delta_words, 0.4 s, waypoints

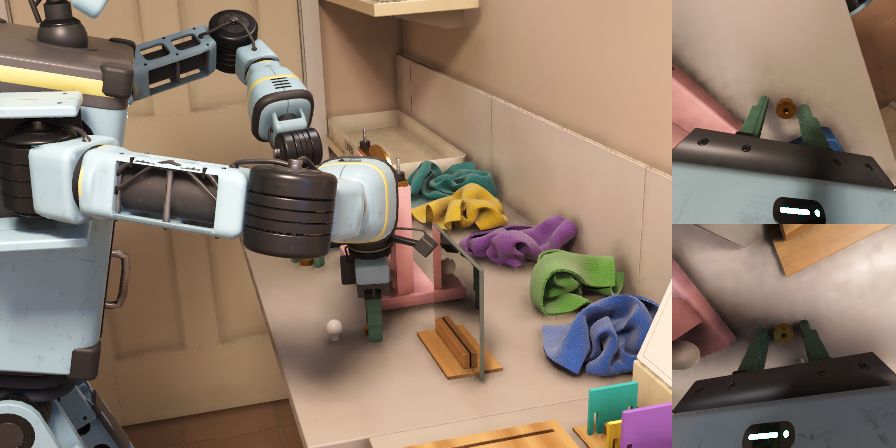R 22 574 1145, 0 100 1, 2 0 -100, 44. L -90 574 1440, 0 100 0, -80 0 60, 43. Base. Camera 586, -2 33 94, 100 6 0

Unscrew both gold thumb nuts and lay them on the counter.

R right 1 up 43 away 1 tipaway 0 L left 2 up 42 away 2 cw 2 open 1 B500500500
